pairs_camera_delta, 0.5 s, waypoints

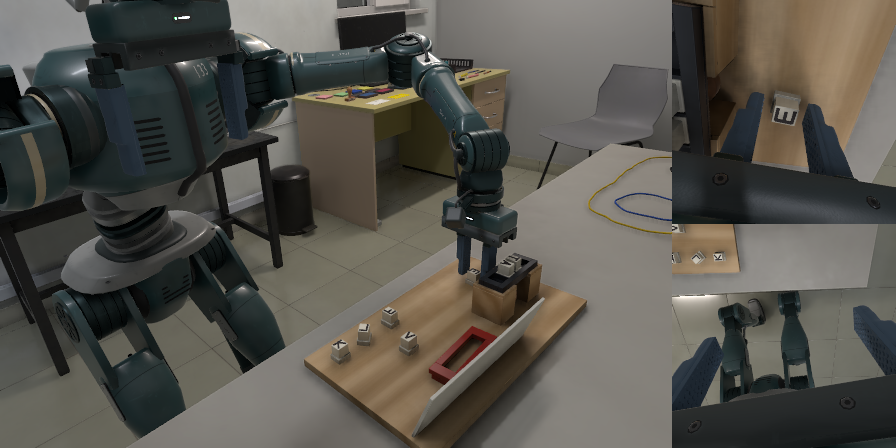R -137 -77 443, 7 90 43, -59 39 -71, 110. L 233 79 791, 7 90 42, -61 -30 73, 34. Base. Camera 1266, -7 -90 -43

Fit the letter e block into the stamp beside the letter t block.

R: position x=+0 y=+0 z=+0 | L: position x=+0 y=+0 z=+0 grip=-34
